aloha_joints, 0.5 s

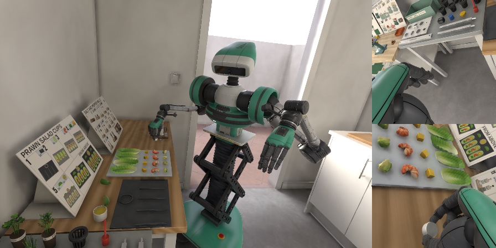R joints -48 20 46 137 63 -64 -28, 252 -391 842, 0 0 -100, 97 23 0, 10, tips 15 29 124, 15 64 125, 6 44 69, -10 40 61, -21 40 55. L joints -6 56 43 134 67 -97 18, 371 386 1064, 0 0 -100, -100 0 0, 96, tips 15 12 123, 21 -106 124, 4 -106 125, -13 -107 122, -28 -104 102. Torso joints 270. Base. Camera 1052 570 1397, -71 -62 -33, -68 73 10
[-0.105, 0.978, 0.748, 2.339, 1.169, -1.701, 0.310, 1.00, 0.015, 0.012, 0.123, 0.021, -0.106, 0.124, 0.004, -0.106, 0.125, -0.013, -0.107, 0.122, -0.028, -0.104, 0.102, -0.836, 0.357, 0.794, 2.394, 1.096, -1.109, -0.483, 0.11, 0.015, 0.029, 0.124, 0.015, 0.064, 0.125, 0.006, 0.044, 0.069, -0.010, 0.040, 0.061, -0.021, 0.040, 0.055, 0.270, 0.000, 0.000, 0.000]

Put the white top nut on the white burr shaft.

[-0.104, 0.978, 0.748, 2.338, 1.169, -1.702, 0.310, 1.00, 0.015, 0.012, 0.123, 0.021, -0.106, 0.124, 0.004, -0.106, 0.125, -0.013, -0.107, 0.122, -0.028, -0.104, 0.102, -0.824, 0.392, 1.219, 2.345, 1.446, -1.386, -0.585, 0.00, 0.015, 0.035, 0.123, 0.016, 0.058, 0.124, 0.006, 0.044, 0.065, -0.010, 0.041, 0.058, -0.021, 0.041, 0.052, 0.270, 0.000, 0.000, 0.000]
